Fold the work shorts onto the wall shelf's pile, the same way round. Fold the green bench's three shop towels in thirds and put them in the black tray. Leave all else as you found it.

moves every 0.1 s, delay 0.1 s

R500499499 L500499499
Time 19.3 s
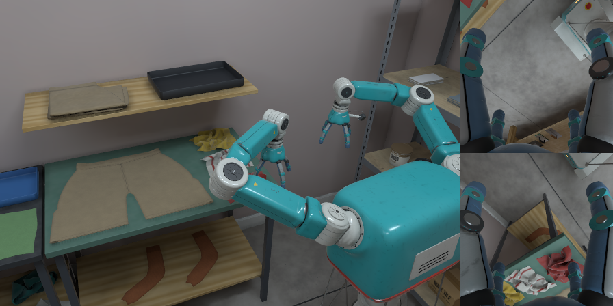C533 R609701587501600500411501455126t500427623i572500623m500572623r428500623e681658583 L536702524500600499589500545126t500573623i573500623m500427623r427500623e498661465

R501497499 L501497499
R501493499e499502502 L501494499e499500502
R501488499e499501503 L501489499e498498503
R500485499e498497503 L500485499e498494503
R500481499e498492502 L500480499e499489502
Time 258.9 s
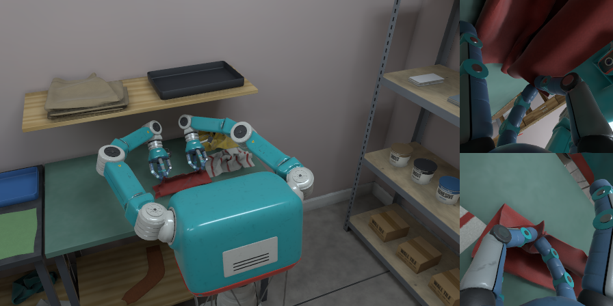C533 R468744593525570433406499465001t500492621i575500622m500506619r425500622e517700590 L431744576526570433593499536000t500507620i582500619m500493620r424500621e391699545

Rt500496501i511500494m500505502r488500494 Lt500511503i510500492m500488503r486500490
Rt500491502i515500491m500511503r484500491 Li507500494m500489503r490500493
R501498499500500500500t500491502i514500490m500512503 Li503500497m500495502r494500495
Rr491500493 Lt500501500i503500497m500498501r496500497
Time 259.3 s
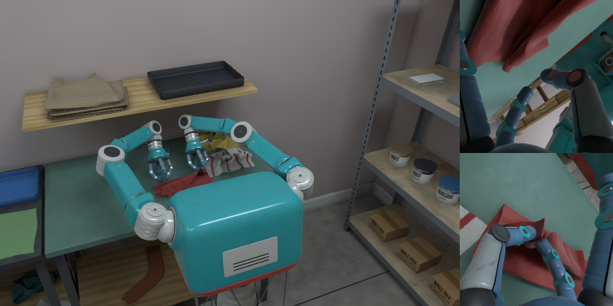C533 R469744593525570433406500465007t500488622i584500617m500509621r415500617e517699590 L430744576526570433594499535020t500517623i594500611m500484623r407500611e391699545

Ri507500495m500504501r495500495
R500499499 Li502500498
Rt500496500i503500498m500505500r498500498 Lt500504500m500497500
Rt500495500 Lt500505500m500495500
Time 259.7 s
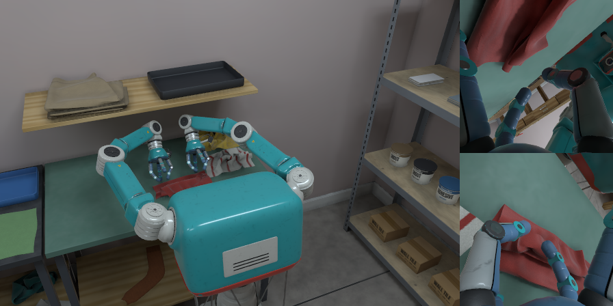C533 R469743593525570433406500465022t500482623i595500609m500517623r409500613e517699590 L431744576526570433594499535023t500518623i593500611m500482624r403500608e391699545

Rt500496500 L500498500501500501500t500503500i502500498m500497500
R500497500502500500500t500493500m500508500r496500497 L500497501502500501500t500507500i502500498m500492500
R499496502503500501500t500496500m500505500 L499496502503500501500t500503500i504500496m500496500
R499494503505500502500t500492500m500509500 L499494502505500502500t500509500m500490500
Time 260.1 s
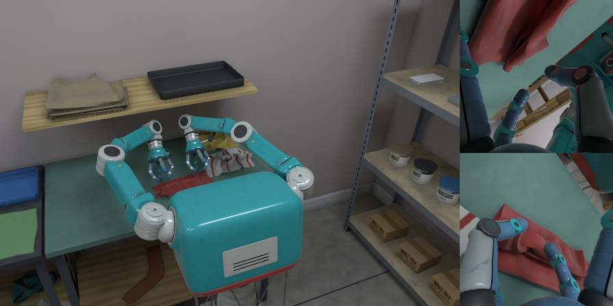C533 R469743594525571434406500465035t500475623i596500608m500524623r409500613e517699590 L430743577525572435594500535035t500524623i591500613m500476624r403500608e391698544

R499492504507500503500t500496500m500504500r497500497 L499492503507500503500t500502500m500497500
R499490503509500504500t500492500m500508500r497500497e511487505 L499490503509500503500t500508500m500491500
R499490503509500504500r497500497e512488505 L499490503509500503500t500506500
R499493502506501502500r498500498e507493503 L499493502506500502500
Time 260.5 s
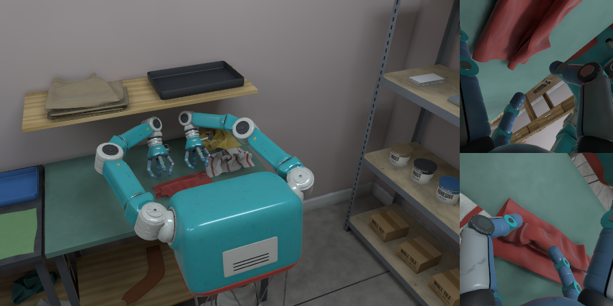C533 R468741595522578441407500464047t500470623i596500608m500530623r407500611e519695591 L430741578522578442594500535045t500529623i592500612m500471624r403500608e390695543

Re502497500
R500499499500500500500
Rr498500498
Rt500501500r496500496 Lt500499500m500501500
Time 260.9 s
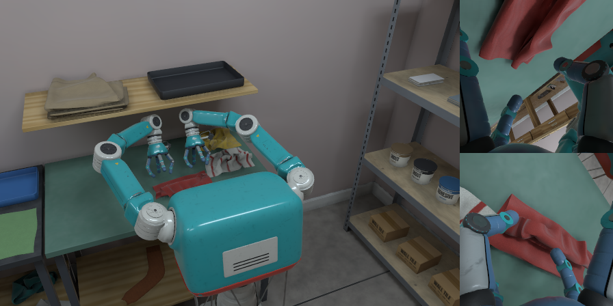C533 R468740596520581445406500465056t500465623i596500608m500534623r408500612e521693591 L429740579521581446594499535056t500535623i592500612m500465624r403500608e390693542

R500498499501499501500t500505499i499500501m500494499r496500497 L501499499500498502500
R500499500501497502500t500502500i499500500m500498500r495500496 L500500500501496503500m500502499
R500500501502494504500t500505499m500492499r497500497e502504504 L500500500502495504500t500495499i503500497m500508498r501500501
R500501500502493505500t500502501m500499501r498500498 L499500500502493505500t500496500i504500496m500504500r501500500
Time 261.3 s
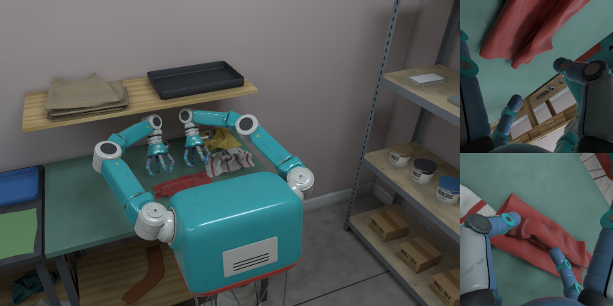C533 R467740596520582447408498462050t500468623i595500610m500532622r405500610e522693592 L429740579520583447592502539054t500534623i592500612m500466623r403500608e389692541

R500501501503491506500t500504499m500494499 L499501501503491506500t500495499i504500497m500507499r501500501
R499501501504489507500t500502501i503500497m500499501 L498501501504490507500t500498500m500501500r500500499
R498501501504488509500t500503499m500496499 L498501501504488508500t500497499m500504499r499500499
R499501502504487510500t500507498i501500499m500490497r500500499 L499502501504486509500t500492498i499500500m500511497r501500500
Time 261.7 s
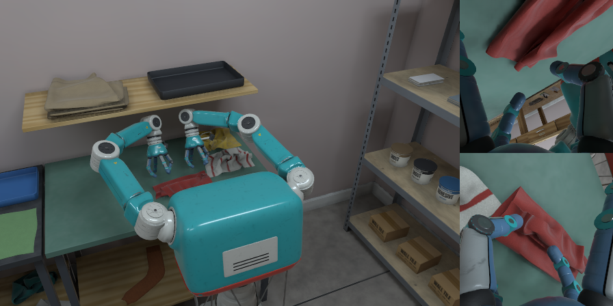C533 R467741597520586453413492450043t500471623i592500612m500528622r406500611e523692592 L429741580519586453587507549044t500529623i594500610m500472622r406500610e388691540

R499502502505487509500t500501500i504500496m500499500r497500497 L499503502504486509500t500496501i501500499m500503501r498500498e499490494
R498502502505487509500t500504499i503500497m500494499r498500498 L498502502505486509500t500498500i500500499m500504500r498500498
R498502501504486510500t500500501i505500496m500501502r496500496 L499501501505487509500t500501501i502500498m500499502r496500496
R499501501504486509500t500503501m500498501 L499502501504486509500t500498500i501500499m500502500
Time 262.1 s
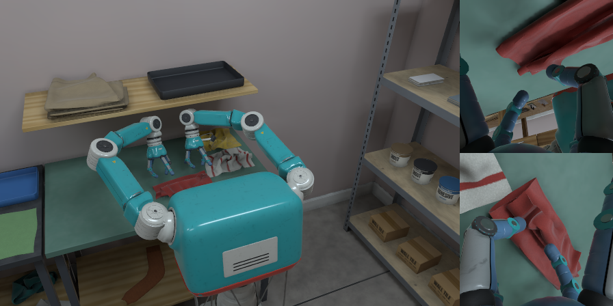C533 R466743599515592463429484432033t500476622i592500612m500522622r408500612e527690594 L428743581515592464571515569034t500524623i595500609m500477622r408500612e387686536

R499501502504486508500 L499502501503485508500t500493498i499500501m500510497r498500498
R499501502503485507500t500501500 L499501501502485506500t500500501i501500500m500501500r496500497
R499502501502484506500t500506497i499500500m500489496r498500498 L499501501502485505500t500494498i499500501m500509497r497500498
R499502501502485505500t500502499i500500499m500497499r496500497 L499502501502485505500t500501501i501500499m500496502r496500496
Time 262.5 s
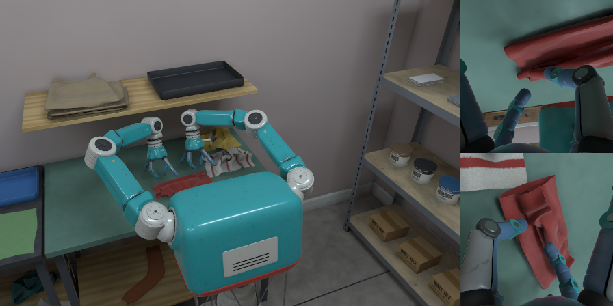C533 R465744600512595470445481419031t500478623i596500609m500522623r408500612e529690595 L427744582512595470555519582025t500520622i595500609m500482621r408500612e387684535

R499501501502485505500t500506498i499500501m500492497r498500498 L499502501502484506500t500498500i499500500m500502500
R499501501502484506500t500498501i503500498m500501501r496500496e502497500 L499501500502484506500t500502501i501500499m500495502
R499501501502484506500t500504499i501500499m500494498r498500499 L500500501502484505500t500501501
R499500501502484505500t500496502i503500497m500505503r496500496 L499501501502484505500i501500500m500497501
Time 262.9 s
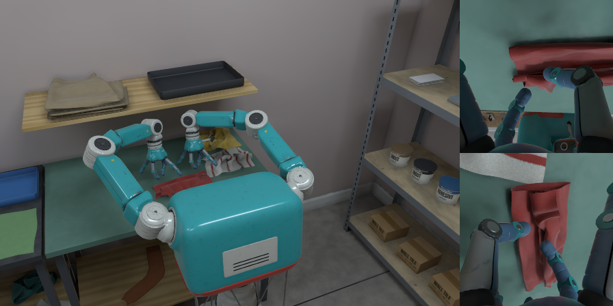C533 R465745601511596475468479408019t500482621i593500611m500515620r408500612e530690596 L427745583511596475532520593025t500520622i595500609m500482622r405500609e387682533

R499502501502484505500t500498502i503500497m500506503r497500497 L499502501502484505500
R499502501502485506500i503500497m500507503r497500497 L500501501502484505500
R500501501502485506500i502500498 L500501500502484505500
R500501501502484505500m500501500 L500501500502484505500t500499500m500501500
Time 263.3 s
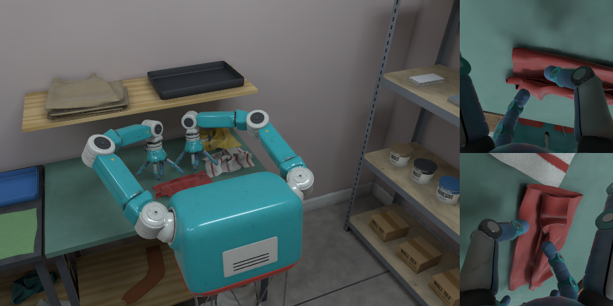C533 R464746602508598480496480402027t500479623i593500611m500520623r405500609e532691597 L426747584508598481504518598028t500521623i596500609m500480623r404500608e387680532

R499501501502485505500i502500498 L499501501501485505500m500500501e505493500
R499501501502487505500i502500498 L499501501501487505500
R500503501502490504500i502500498 L500503500501490504500
R500505500501493503500i502500498 L500506500501493502500
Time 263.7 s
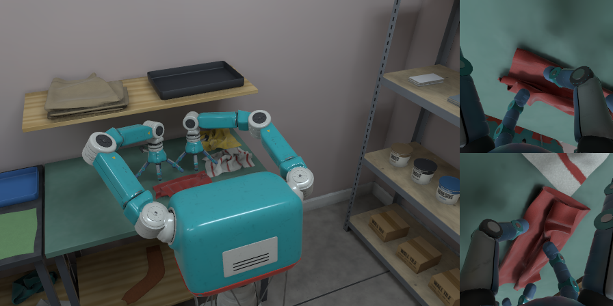C533 R464747603505599484516483403028t500479623i592500613m500520623r404500608e533691598 L426748585505599484484516597028t500520623i596500609m500479624r404500608e388678532

R500507500500496501500 L500508500501496501500m500500499
R501509499e499501500 L501509499
R500506499i504500497e499499499 L501505499
Re500501500
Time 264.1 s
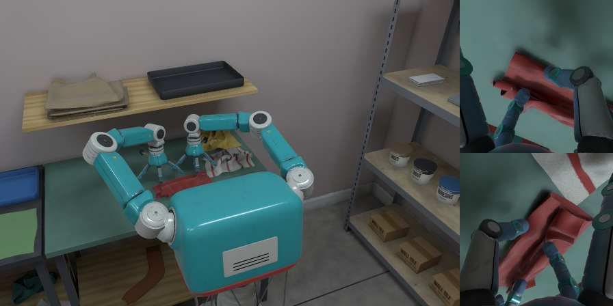C533 R464751603504599485523484404028t500479623i590500614m500520623r404500608e533692598 L426752585504599486476515596027t500520623i596500609m500480623r404500608e388678533

hold
Ri503500497
Ri503500497 L500499499
R500502499i503500497 L500503499
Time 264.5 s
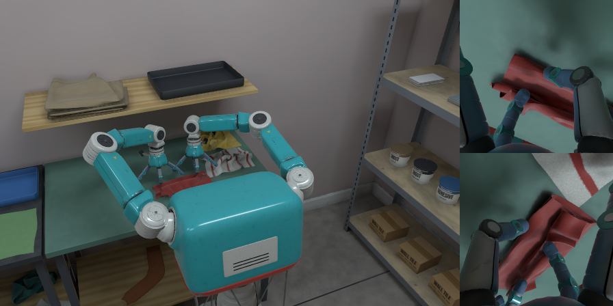C533 R463752603504599485523484404028t500479623i593500611m500520623r404500608e533693598 L426752585504599486477515596028t500520623i596500609m500479623r404500608e388678533

R500507500i502500498 L500507499
R500509500 L500509500
R499508500 L501509500
R499508500i502500498 L501508499
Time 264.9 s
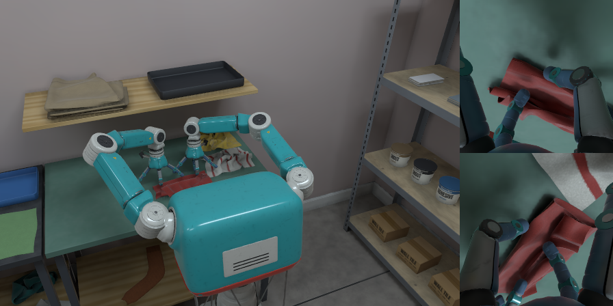C533 R463755603504599485523484404028t500479623i592500612m500520623r404500608e533695599 L426756585504599486477515596028t500520623i596500609m500479623r404500608e388680534

R500508500i502500498 L500508499
R500504500i502500498 L500505499
hold
hold
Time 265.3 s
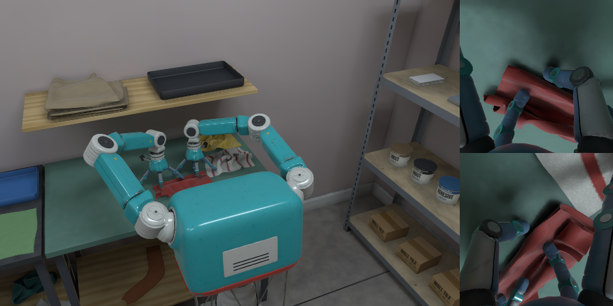C533 R463757604503599485523485404026t500480623i591500613m500520623r404500608e533696599 L426758585504599486477514596027t500520623i596500609m500479623r404500608e388681534

hold
Rt500501500i506500495m500497499 Lt500499500m500502500
Rt500506497i504500496m500489495r502500502 Lt500494497i499500501m500510496r501500501
Rt500512494i501500499m500481490r504500504 Lt500488494i496500503m500518491r503500503
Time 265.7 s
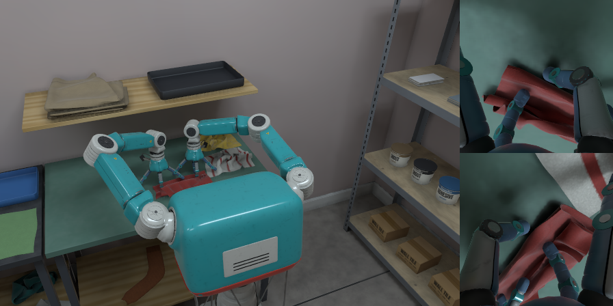C533 R463757604503599485523485404025t500481622i592500612m500519623r404500608e533696599 L426758585504599486477514596026t500519623i596500609m500480623r404500608e388681534

Rt500515493i496500503m500478488r505500504 Lt500485492i494500505m500522487r505500504
Rt500510495i495500504m500486492r505500504 Lt500489495i494500505m500515492r505500504
Rt500505499i495500504m500494498r505500504 Lt500495498i495500504m500507497r505500504
Rt500504499i494500504m500496499r505500504 Lt500494498i495500504m500508497r505500504
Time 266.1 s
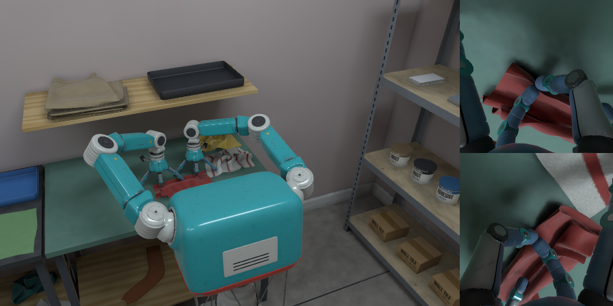C533 R463758603504599485523484404000t500493617i590500614m500502614r409500613e533697599 L426759585504599486477515596000t500508618i591500613m500495616r409500612e388681534

Rt500506498i494500504m500494498r506500504 Lt500493497i495500503m500509495r506500504
Rt500507497i494500504m500492497r506500504 Lt500491496i496500503m500510495r506500504
Rt500508496i494500503m500491496r506500504 Lt500490495m500511494r506500504
Rt500507498m500493498r506500503 Lt500490495i496500502r506500503
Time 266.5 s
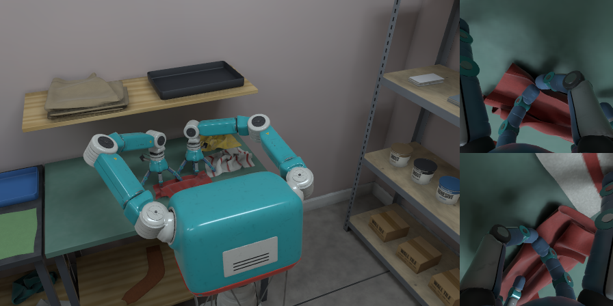C533 R463758603504599485523484404000t500493619i584500618m500502616r415500617e533697599 L426759585504599486477515596000t500508619i585500617m500496617r414500616e388681534

Rt500508497m500493497 Lt500489494i499500501m500513493r506500503
Rt500507497i496500502m500494498 Lr506500503
Rt500510495i496500502m500489494r503500502 Lt500488493i498500501r505500502
Rm500490494r504500502 Li499500500m500514491r504500502
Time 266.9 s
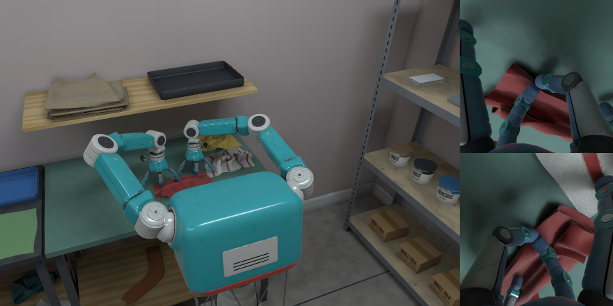C533 R463758603504599485523484404000t500493621i578500620m500502618r421500620e533697599 L426759585504599486477515596000t500508621i584500618m500495618r421500620e388681534

Rt500512493m500486491
Rt500513492m500486490r502500500 Li499500501m500515490
Rm500485490r501500500 Li496500502
Rt500500502i520500487m500505505r479500487 Li496500502
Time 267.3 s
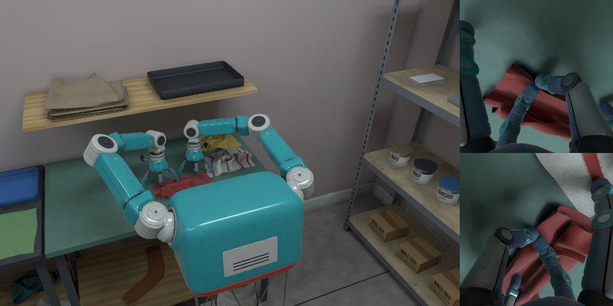C533 R463758603504599485523484404000t500494622i576500622m500501618r424500622e533697599 L426759585504599486477515596000t500508621i583500619m500495619r424500621e388681534

Rt500502502m500503505 Li500500499
Rm500502503 Li499500500
Rt500505500m500496503 Li498500501
Rt500506500m500494502 Li496500502
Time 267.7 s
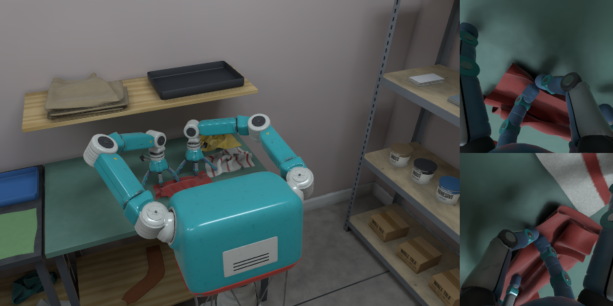C533 R463757604503599485523484404000t500495624i594500610m500505623r405500610e533696599 L426759585504599486477515596000t500508621i579500620m500495619r425500622e388681534

Rt500506499m500493500
Rt500509495i499500500m500486494r501500501
Rt500516489i496500504m500475486r505500504
Rt500521485i495500504m500467478
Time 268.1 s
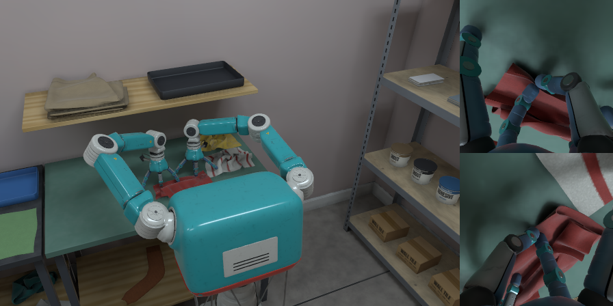C533 R463757604503599485523484404000t500496625i595500610m500504627r404500609e533696599 L426759585504599486477515596000t500508621i576500622m500495619r425500622e388681534

Ri495500504r505500504 Li499500500
Ri495500504r505500504
Ri495500504r505500504
Ri494500504r506500504
